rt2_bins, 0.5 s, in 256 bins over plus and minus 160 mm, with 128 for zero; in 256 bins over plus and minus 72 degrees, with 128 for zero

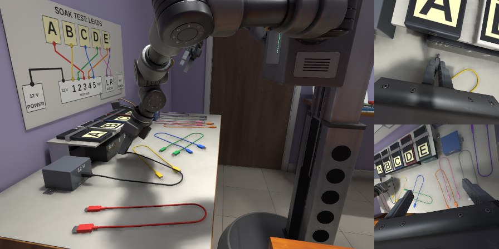R 509 -234 293, 39 29 -88, 0 -95 -31, 110. L 622 266 38, 50 -1 -87, -1 -100 0, 10. Base. Camera 314 873 321, 15 -95 -29, -99 -16 2

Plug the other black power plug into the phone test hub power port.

0 128 128 128 128 128 128 0 139 128 127 128 128 128 255 128 128 128
